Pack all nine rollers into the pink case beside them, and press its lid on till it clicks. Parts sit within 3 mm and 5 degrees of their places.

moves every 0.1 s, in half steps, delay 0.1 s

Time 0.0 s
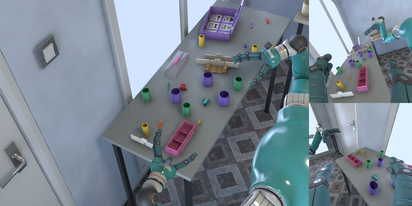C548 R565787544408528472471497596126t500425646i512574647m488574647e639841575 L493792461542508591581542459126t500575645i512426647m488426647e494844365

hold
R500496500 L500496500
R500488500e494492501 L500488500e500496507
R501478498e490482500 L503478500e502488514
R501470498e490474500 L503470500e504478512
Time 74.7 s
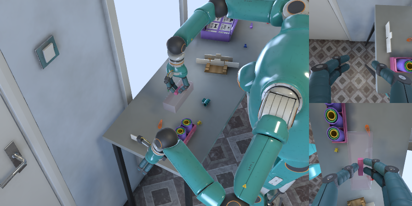C548 R497811543498600496414500551009t500487645i512514646m488513647e544754605 L466815460465591523555500583050t500534645i512467646m488467646e534781392

R500494391
R500498393498502502500
R501500399
R500508419
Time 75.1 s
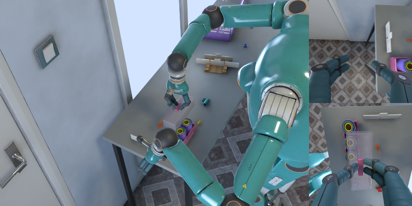C548 R497810519497600495415500552009t500487645i512514646m488513647e536753586 L466815460465591523555500583050t500534645i512467646m488467646e534781392

R499512443500500500500
R500510474
hold
R500500500
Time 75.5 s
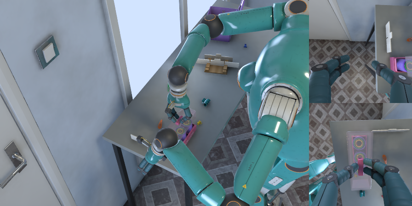C548 R497812506498600496415500552009t500487645i512514646m488513647e534753574 L466815460465591523555500583050t500534645i512467646m488467646e534781392

hold
hold
R501506496505498503500
R503514493509496505500
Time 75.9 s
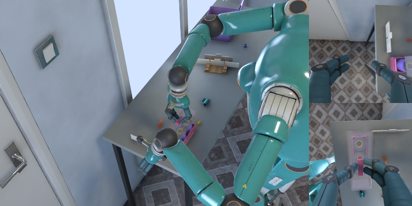C548 R497812506497600496415500552009t500487645i512514646m488513647e534754574 L466815460465591523555500583050t500534645i512467646m488467646e534781392

R503528493507498505500
R502538498
R500536500
R498530500500498498500
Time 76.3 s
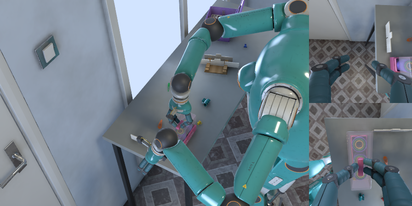C548 R497819505494600500414495551009t500487645i512514646m488513647e534755571 L466815460465591523555500583050t500534645i512467646m488467646e534781392

R492518501499498494500
R488508502498500490500
R490504502498500490500
R496506501499500494500
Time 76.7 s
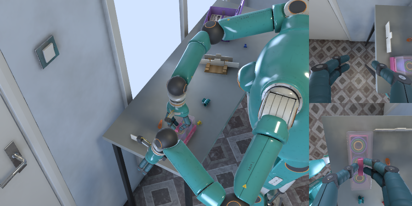C548 R495822505500600499414500550009t500487645i512514646m488513647e535758569 L466815460465591523555500583050t500534645i512467646m488467646e534781392

R502504500
R504500499
R506500501
R506500501
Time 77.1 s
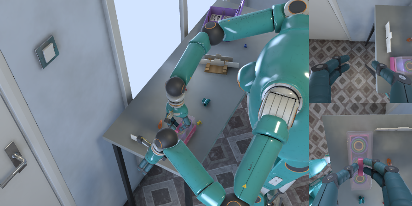C548 R496823505501600499414502550009t500487645i512514646m488513647e535758568 L466815460465591523555500583050t500534645i512467646m488467646e534781392

R508504501501500504500
R508506499501500508500
R506506499501500508500
R504506499501500508500
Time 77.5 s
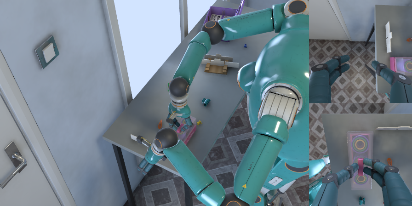C548 R497824505497600499414498550009t500487645i512514646m488513647e535759570 L466815460465591523555500583050t500534645i512467646m488467646e534781392

R502506500
R500504500t500510496i500492497
R500504500
hold
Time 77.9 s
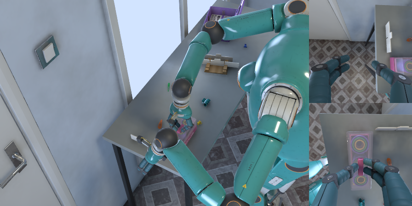C548 R497825505494600500414495550009t500487645i512514646m488513647e535759571 L466815460465591523555500583050t500534645i512467646m488467646e534781392

hold
R502504500
R500510500
R500516500
R502520500
R502524500
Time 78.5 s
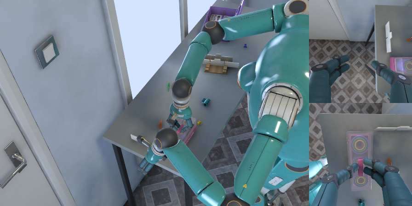C548 R497825505494600500414495550008t500488645i512514646m488513646e535759571 L466815460465591523555500583050t500534645i512467646m488467646e534781392

R500528500t500510496i500493498
R502528500
R502530500
R500530500
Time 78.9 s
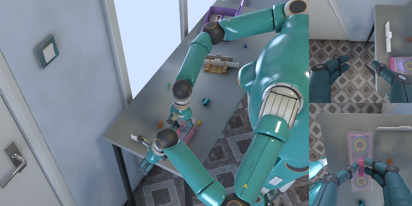C548 R498826505494600499414495551008t500489644i512515646m488514646e535760571 L466815460465591523555500583050t500534645i512467646m488467646e534781392

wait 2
R500518500t500504499i500496499m500494499
R500508500t500500501i500499500m500499500
R500506500t500498500i500501500m500501500
R500504500t500497500i500503500m500503500
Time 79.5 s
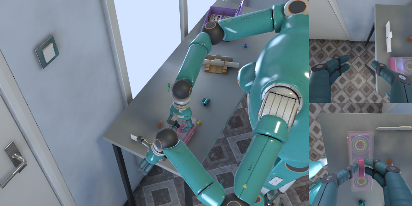C548 R498826505495600500414495550010t500489644i512516646m488515646e535760571 L466815460465591523555500583050t500534645i512467646m488467646e534781392

R500486500t500496500i500504500m500504500
R503464504498504502500t500492501i500506500m500506500
R513444516491512505500t500492501
R525438531483522509500t500493501i500502500m500503500
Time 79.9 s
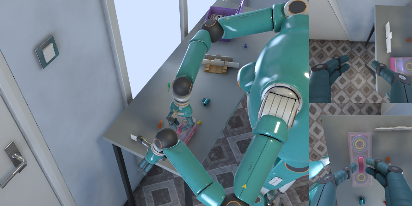C548 R498821505493600499415495553020t500483644i512521646m488520646e535758572 L466815460465591523555500583050t500534645i512467646m488467646e534781392

R535446545481526511500
R542460552481526511500
R545468556481526509500
R545470554481524509500
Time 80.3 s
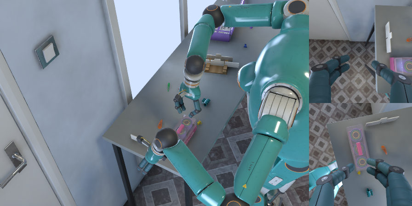C548 R506810515483598487427497568027t500478645i512522646m488522646e538755591 L466815460465591523555500583050t500534645i512467646m488467646e534781392

R539476547485518506500
R529484534492510503500
R515492518
R505498505500502500500
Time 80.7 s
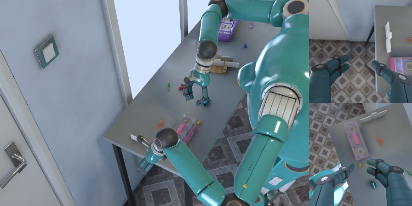C548 R513804524476595481436500577027t500478645i512522646m488522646e545755607 L466815460465591523555500583050t500534645i512467646m488467646e534781392

hold
hold
hold
hold
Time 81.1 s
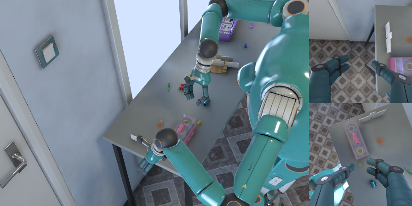C548 R513804524476595481436500577027t500478645i512522646m488522646e546755608 L466815460465591523555500583050t500534645i512467646m488467646e534781392

hold
hold
hold
hold
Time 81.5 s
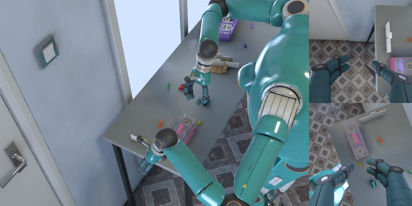C548 R513804524476595481436500577027t500478645i512522646m488522646e546755608 L466815460465591523555500583050t500534645i512467646m488467646e534781392

hold
hold
hold
hold
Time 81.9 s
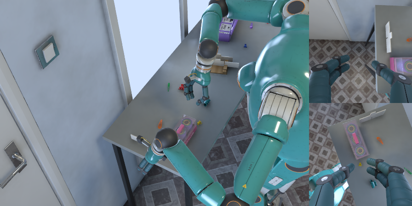C548 R513804524476595481436500577027t500478645i512522646m488522646e546755608 L466815460465591523555500583050t500534645i512467646m488467646e534781392

done
